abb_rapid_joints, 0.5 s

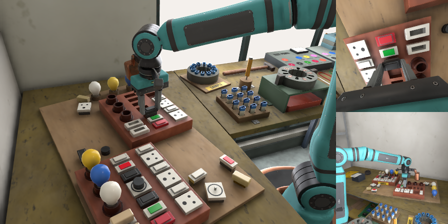R joints 25 1 107 0 72 47, 603 -250 82, 0 0 -100, 95 31 0, 47. Base. Camera 747 477 568, -23 -80 -56, -97 26 3
MoveAbsJ [24.8,1.2,106.7,0.1,71.8,46.9], vmax, fine, tool0;
g_MoveTo 46.7;
Set_base [0.0,0.0,0.0];

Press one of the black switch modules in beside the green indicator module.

MoveAbsJ [24.8,1.3,107.0,0.0,71.5,47.3], vmax, fine, tool0;
g_MoveTo 35.7;
Set_base [-0.1,-0.2,0.0];
